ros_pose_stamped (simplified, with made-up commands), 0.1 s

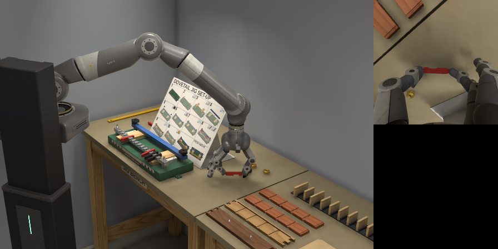R 314 -646 50, 0 0 -100, -34 94 0, 61, tips 0 -41 176, 30 97 175, 0 43 178, -30 97 175. Base. Camera -1443 -1157 1053, 85 35 -40, 38 -92 0
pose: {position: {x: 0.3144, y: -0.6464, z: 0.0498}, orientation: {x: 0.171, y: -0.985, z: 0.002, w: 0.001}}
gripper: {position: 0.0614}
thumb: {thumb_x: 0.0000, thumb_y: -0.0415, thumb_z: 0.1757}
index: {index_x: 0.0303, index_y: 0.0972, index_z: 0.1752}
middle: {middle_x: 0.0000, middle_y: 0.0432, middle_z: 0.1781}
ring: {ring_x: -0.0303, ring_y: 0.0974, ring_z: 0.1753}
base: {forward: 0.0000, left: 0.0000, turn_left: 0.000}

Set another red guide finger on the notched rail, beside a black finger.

pose: {position: {x: 0.3099, y: -0.6276, z: 0.0736}, orientation: {x: 0.193, y: -0.981, z: 0.002, w: 0.001}}
gripper: {position: 0.0462}
thumb: {thumb_x: 0.0000, thumb_y: -0.0357, thumb_z: 0.1748}
index: {index_x: 0.0303, index_y: 0.0975, index_z: 0.1752}
middle: {middle_x: 0.0000, middle_y: 0.0333, middle_z: 0.1770}
ring: {ring_x: -0.0303, ring_y: 0.0975, ring_z: 0.1751}
